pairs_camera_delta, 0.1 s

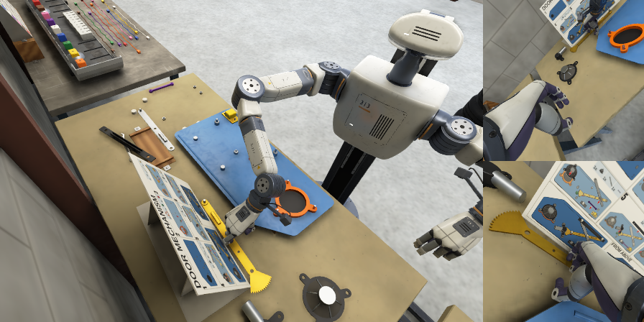R -7 248 868, -6 64 77, -82 40 -40, 25, tips 19 22 107, 16 80 106, 7 43 74, -10 40 65, -21 39 59. L 496 224 713, -6 63 77, 90 -30 31, 27, tips 15 -26 124, 24 -67 126, 6 -67 125, -10 -40 66, -21 -39 59. Base. Camera 826, 6 -63 -77

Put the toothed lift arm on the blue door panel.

R: position x=+3 y=-16 z=-12 rotation rx=+0.4 ry=+0.0 rz=-0.5 grip=+10 thumb thumb_x=-4 thumb_y=-10 thumb_z=-1 index index_x=-1 index_y=+3 index_z=+4 middle middle_x=+0 middle_y=+0 middle_z=+0 ring ring_x=+0 ring_y=+0 ring_z=+0 little little_x=+1 little_y=+0 little_z=-1 | L: position x=+0 y=-1 z=+0 rotation rx=-0.1 ry=+0.0 rz=+0.0 grip=-1 thumb thumb_x=+0 thumb_y=+0 thumb_z=+0 index index_x=+0 index_y=+0 index_z=-1 ring ring_x=+0 ring_y=+0 ring_z=+0 little little_x=+0 little_y=+0 little_z=+0 | base forward=+0 left=+0 turn_left=+0.0
